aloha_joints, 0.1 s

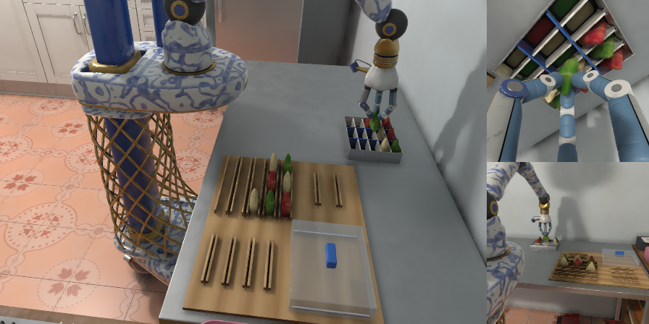R joints -1 50 -11 85 16 43 -36, 614 -48 103, 8 4 -100, 94 32 9, 11, tips 0 -15 146, 12 7 147, -12 6 146. Torso joints 580. Base. Camera 354 -1044 629, -10 80 -60, 99 13 2
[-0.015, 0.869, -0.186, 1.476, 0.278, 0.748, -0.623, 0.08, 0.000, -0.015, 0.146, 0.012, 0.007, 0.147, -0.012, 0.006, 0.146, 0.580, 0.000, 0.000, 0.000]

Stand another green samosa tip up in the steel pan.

[0.005, 0.928, -0.162, 1.471, 0.293, 0.692, -0.642, 0.00, 0.000, -0.011, 0.144, 0.009, 0.004, 0.145, -0.009, 0.003, 0.144, 0.580, 0.000, 0.000, 0.000]
